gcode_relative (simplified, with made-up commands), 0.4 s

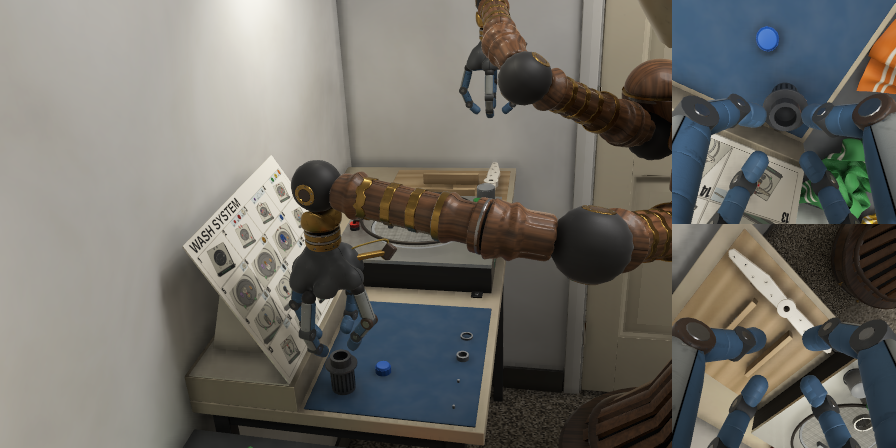R 462 -400 1108, 0 0 -100, 9 100 0, 55, tips 0 -37 179, 37 0 179, 0 38 179, -37 0 179. L 751 486 978, 0 0 -100, -92 39 0, 54, tips 0 37 179, 37 0 179, 0 -37 179, -37 0 179. Camera 507 1494 1679, 19 -88 -43, -98 -17 -10

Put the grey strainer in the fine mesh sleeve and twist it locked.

T1 G91 G1 X0.0 Y0.0 Z0.0 A0.0 B0.0 C0.0 S54.9
T2 G91 G1 X-3.1 Y0.5 Z-7.6 A0.0 B0.0 C0.0 S54.4
